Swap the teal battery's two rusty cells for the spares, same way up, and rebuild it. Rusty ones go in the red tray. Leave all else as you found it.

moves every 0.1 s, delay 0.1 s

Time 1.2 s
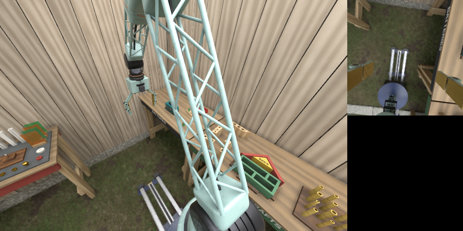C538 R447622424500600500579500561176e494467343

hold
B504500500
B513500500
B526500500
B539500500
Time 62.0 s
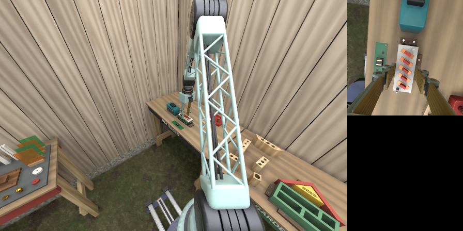C538 R532666467500600500579500561057e535495388

hold
R500501500500500500516
hold
hold
hold
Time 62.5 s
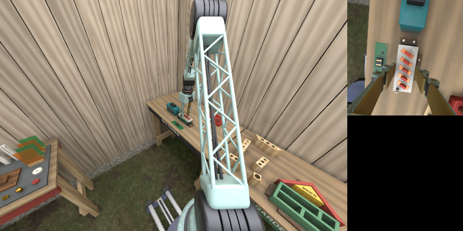C538 R532667467500600500579500561064e535495388

hold
hold
R500496500
R500489500
R500478499
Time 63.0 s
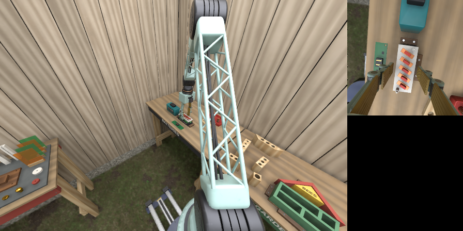C538 R532666467500600500579500561074e535495387

R500468499
R495467496500500500466
R486476490
R475490483
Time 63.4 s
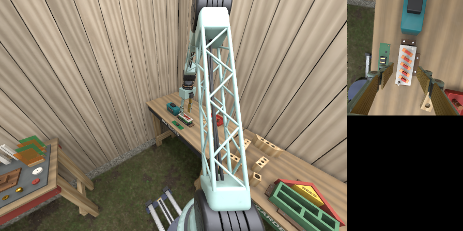C538 R531655467500600500579500561074e534488381

R466502475
R464512474
R471519477
R481523485
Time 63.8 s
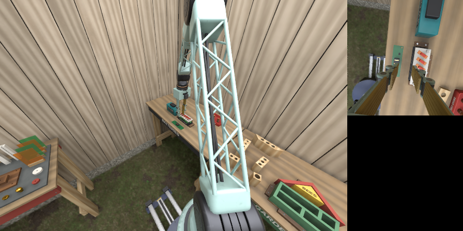C538 R519654457500600501579499561040e527484376

R490525492
R496526497
R499526499
R500523500
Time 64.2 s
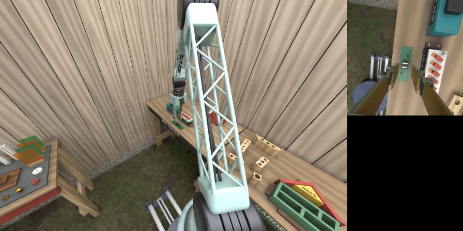C538 R513665453500600500579500561040e523488380

R500518500
R500511499
hold
hold
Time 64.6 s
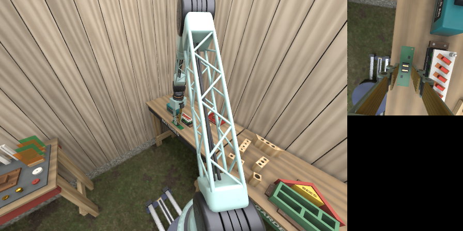C538 R513672453500600500579500561040e522492384

hold
hold
R500505501
R501511500
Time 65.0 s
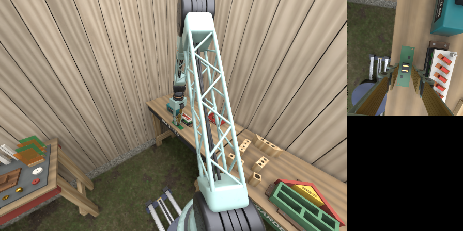C538 R513673453500600500579500561040e522492384

R501513500
R500510500
hold
R500503500
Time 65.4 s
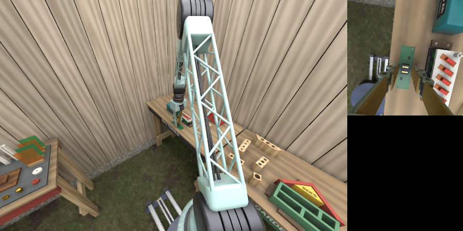C538 R513677453500600500579500561040e522495387

hold
R500500500500500500460
hold
hold
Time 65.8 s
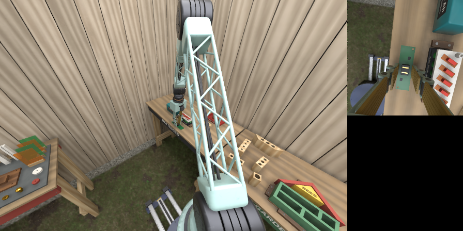C538 R513678453500600500579500561040e522495387

hold
hold
hold
R500497500
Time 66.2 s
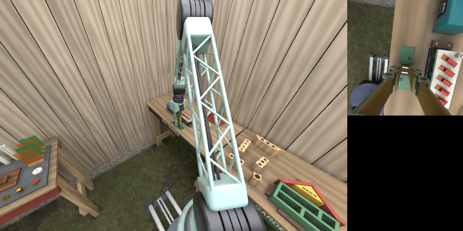C538 R513678453500600500579500561023e522495387

R500491500
R500482500
R501473501
R505469504
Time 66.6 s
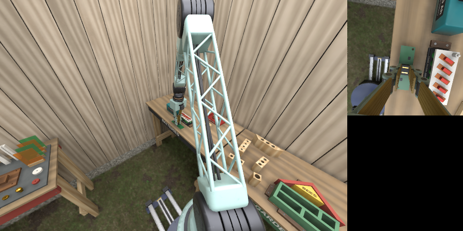C538 R513674453500600500579500561023e522493385

R511468508
R518470514
R526469520
R531474524
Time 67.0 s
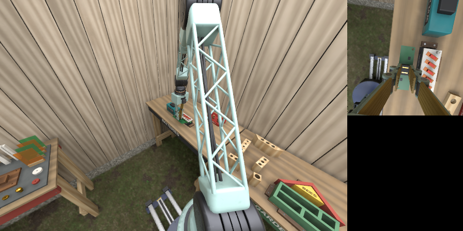C538 R517660456500600500579500561023e526487379

R531480524
R525493519
R517505513
R509514508
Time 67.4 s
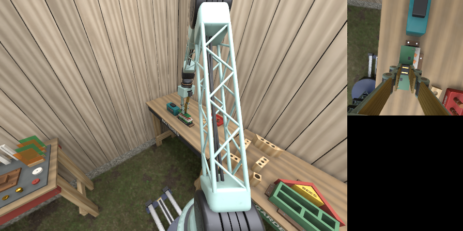C538 R529652465499600499579502561023e534487380

R503515503
R500510501
hold
hold
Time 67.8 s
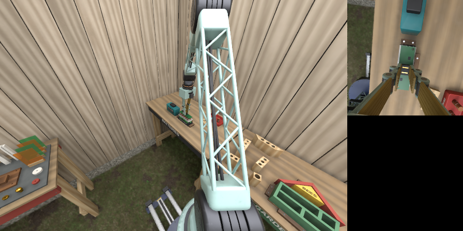C538 R532657467500600500579501561023e535490383

R500500500
hold
R500501500
R500503500
R500506500
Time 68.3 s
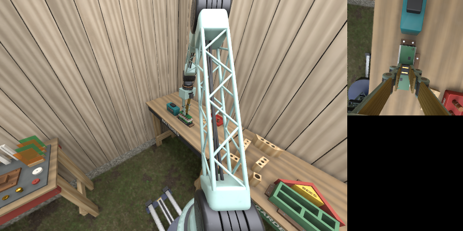C538 R532657467500600500579500561023e535490383

R500506500
R500505500
R500504500
R500504500
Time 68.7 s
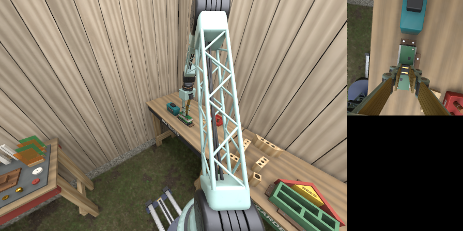C538 R532660468500600500579500561023e535491384

hold
hold
R500501500500500500517
hold
hold
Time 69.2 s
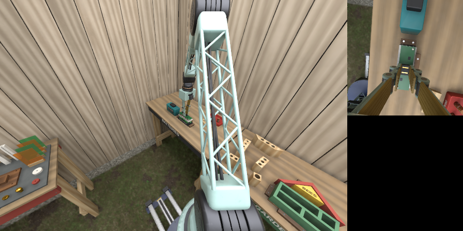C538 R532660468500600500579500561023e535492385

hold
R500498500
R500492500
R499485501
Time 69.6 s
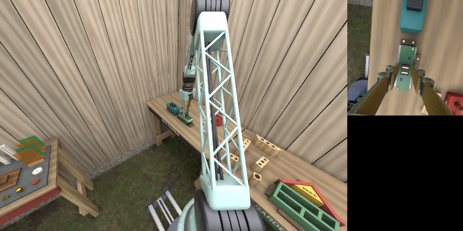C538 R532660467500600500579500561040e535492385

R496476504
R492472511500500500540
R482478523500500500540
R473489536500500500540
